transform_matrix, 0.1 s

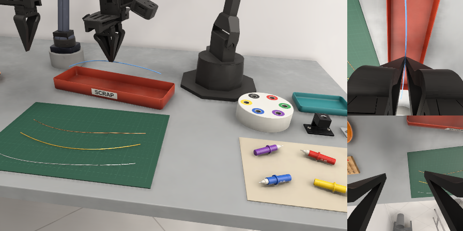R 285 31 147, 3 -1 -100, 5 100 -1, 66. L 170 204 95, -1 2 -100, -99 16 1, 1. Camera 806 422 326, -86 -8 -51, -12 99 4
right matrix: -0.998 0.049 0.026 0.285 0.049 0.999 -0.011 0.031 -0.027 -0.010 -1.000 0.147; gripper: 0.066
left matrix: -0.158 -0.987 -0.010 0.170 -0.987 0.157 0.023 0.204 -0.021 0.014 -1.000 0.095; gripper: 0.001

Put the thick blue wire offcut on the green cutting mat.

right matrix: -0.998 0.049 0.026 0.286 0.049 0.999 -0.011 0.032 -0.027 -0.010 -1.000 0.147
left matrix: -0.159 -0.987 -0.010 0.170 -0.987 0.159 0.024 0.204 -0.022 0.014 -1.000 0.100; gripper: 0.000
